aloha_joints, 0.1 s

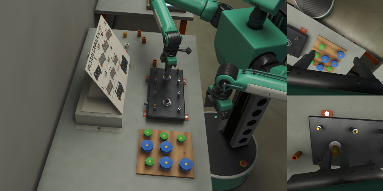R joints 107 32 -104 125 -81 78 -84, 430 -83 93, 0 0 -100, 10 99 0, 21. L joints -8 120 24 120 123 -87 38, 425 382 264, 0 0 -100, 0 100 0, 110. Torso joints 582. Base. Camera 945 1016 1151, -23 -65 -72, -96 28 5
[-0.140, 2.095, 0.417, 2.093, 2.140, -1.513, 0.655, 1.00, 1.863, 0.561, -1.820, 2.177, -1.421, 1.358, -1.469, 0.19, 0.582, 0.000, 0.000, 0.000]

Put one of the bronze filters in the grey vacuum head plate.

[-0.141, 2.095, 0.417, 2.092, 2.141, -1.512, 0.655, 1.00, 1.852, 0.558, -1.828, 2.177, -1.437, 1.350, -1.465, 0.11, 0.581, 0.000, 0.000, 0.001]
